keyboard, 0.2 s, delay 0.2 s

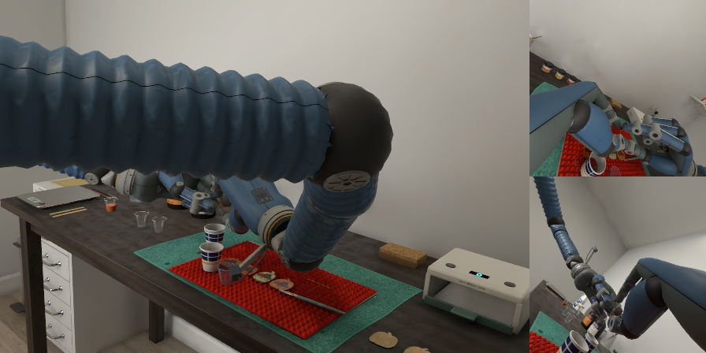R -73 349 1102, -30 46 84, -38 -86 33, 23, tips 26 41 198, 28 107 199, 11 72 101, -18 69 90. L -96 354 1132, 73 26 -64, -66 0 -75, 6, tips 26 -52 198, 29 -98 200, 11 -70 120, -18 -64 106. Camera 1288, 1 24 97, 100 -6 0

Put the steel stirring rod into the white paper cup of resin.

R> x15
